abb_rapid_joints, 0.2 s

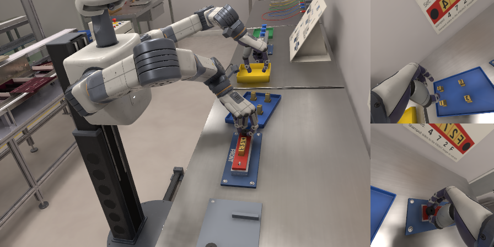R joints 116 20 -119 114 70 -82 123, 524 -81 55, 3 -1 -100, 88 -47 3, 18, tips 7 30 123, 26 60 125, 5 65 126, -10 43 56, -22 42 51. L joints 101 51 -84 116 69 -84 66, 542 178 161, 0 0 -100, -100 1 0, 22, tips 15 -21 124, 15 -73 125, 6 -43 74, -10 -40 66, -21 -39 60. Torso joints 653. Base. Camera 639 -942 612, -30 81 -51, 95 27 -14
T_ROB_R: MoveAbsJ [115.7,20.5,-119.3,114.0,69.7,-81.8,123.0], vmax, fine, tool0;
T_ROB_R: g_MoveTo 17.6;
T_ROB_R: Set_thumb [6.6,30.0,123.3];
T_ROB_R: Set_index [25.5,60.3,125.1];
T_ROB_R: Set_middle [5.0,64.8,126.0];
T_ROB_R: Set_ring [-10.5,42.6,55.9];
T_ROB_R: Set_little [-22.0,41.5,51.2];
T_ROB_L: MoveAbsJ [100.7,50.5,-84.0,116.4,68.6,-84.5,65.6], vmax, fine, tool0;
T_ROB_L: g_MoveTo 22.0;
T_ROB_L: Set_thumb [14.8,-21.0,124.4];
T_ROB_L: Set_index [15.0,-73.0,125.3];
T_ROB_L: Set_middle [5.9,-43.1,73.5];
T_ROB_L: Set_ring [-9.8,-40.0,65.9];
T_ROB_L: Set_little [-21.0,-39.2,59.5];
Set_torso [652.6];
Set_base [0.0,0.0,0.0];

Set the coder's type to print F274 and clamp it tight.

T_ROB_R: MoveAbsJ [115.7,20.5,-119.3,113.9,70.3,-82.2,123.0], vmax, fine, tool0;
T_ROB_R: g_MoveTo 26.1;
T_ROB_R: Set_thumb [8.2,23.5,123.2];
T_ROB_R: Set_index [25.0,67.1,125.1];
T_ROB_R: Set_middle [5.0,71.3,125.9];
T_ROB_R: Set_ring [-10.6,42.2,56.7];
T_ROB_R: Set_little [-21.4,41.1,51.5];
T_ROB_L: g_MoveTo 21.7;
T_ROB_L: Set_thumb [14.8,-20.4,124.4];
T_ROB_L: Set_index [14.7,-73.1,125.4];
T_ROB_L: Set_middle [6.3,-43.0,73.2];
T_ROB_L: Set_ring [-9.8,-40.0,65.7];
T_ROB_L: Set_little [-21.6,-39.3,59.0];
Set_base [0.0,0.1,0.0];
